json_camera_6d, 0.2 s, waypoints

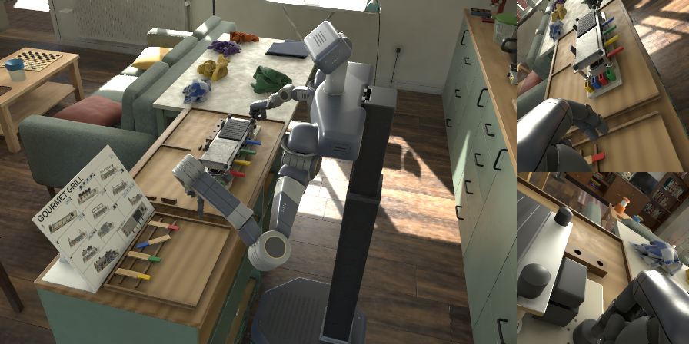R -20 -240 2233, -23 77 60, -85 -46 27, 0, tips 21 44 80, 17 48 124, 6 43 75, -10 40 66, -23 39 59. L -174 100 1451, -2 82 58, -1 58 -82, 66, tips 15 -6 125, 24 -88 126, 6 -87 125, -10 -40 66, -21 -39 59. Base. Camera 1154, 3 -82 -58
{"right": {"position": [-0.020, -0.240, 2.233], "rotation": [-0.479, 0.451, -0.753, -0.848, -0.458, 0.266], "gripper": 0.000, "thumb": [0.021, 0.044, 0.080], "index": [0.017, 0.048, 0.124], "middle": [0.006, 0.043, 0.075], "ring": [-0.010, 0.040, 0.066], "little": [-0.023, 0.039, 0.059]}, "left": {"position": [-0.174, 0.100, 1.451], "rotation": [1.000, 0.023, 0.007, -0.007, 0.577, -0.817], "gripper": 0.066, "thumb": [0.015, -0.006, 0.125], "index": [0.024, -0.088, 0.126], "middle": [0.006, -0.087, 0.125], "ring": [-0.010, -0.040, 0.066], "little": [-0.021, -0.039, 0.059]}, "base": [0.000, 0.000, 0.000]}

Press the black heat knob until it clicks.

{"right": {"position": [-0.017, -0.220, 2.242], "rotation": [-0.477, 0.450, -0.755, -0.855, -0.438, 0.279], "gripper": 0.000, "thumb": [0.022, 0.044, 0.080], "index": [0.017, 0.048, 0.125], "middle": [0.006, 0.043, 0.075], "ring": [-0.010, 0.040, 0.067], "little": [-0.023, 0.039, 0.059]}, "left": {"position": [-0.174, 0.100, 1.451], "rotation": [1.000, 0.022, 0.007, -0.007, 0.576, -0.818], "gripper": 0.066, "thumb": [0.015, -0.005, 0.125], "index": [0.024, -0.088, 0.126], "middle": [0.006, -0.087, 0.125], "ring": [-0.010, -0.040, 0.066], "little": [-0.021, -0.039, 0.059]}, "base": [0.000, 0.000, 0.000]}
